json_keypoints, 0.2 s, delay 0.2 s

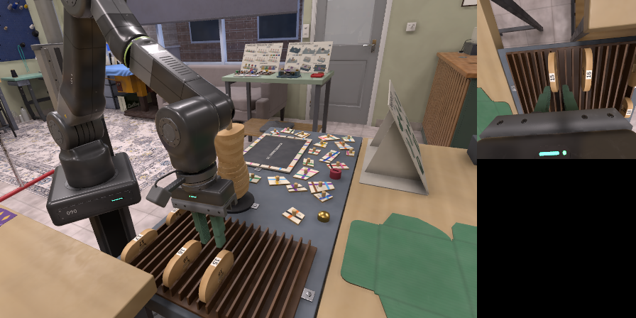R 618 216 113, 8 7 -99, -81 -58 -11, 24. Base. Camera 998 94 464, -81 40 -43, 46 89 -5
{"arm": {"points": [608.6, 207.5, 231.8, 636.0, 228.5, 114.8, 600.2, 203.2, 110.2]}, "base": [0.0, 0.0, 0.000]}

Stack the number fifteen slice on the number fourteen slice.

{"arm": {"points": [638.9, 209.8, 214.1, 656.4, 222.9, 94.1, 620.2, 197.7, 94.2]}, "base": [-0.1, -0.1, 0.000]}
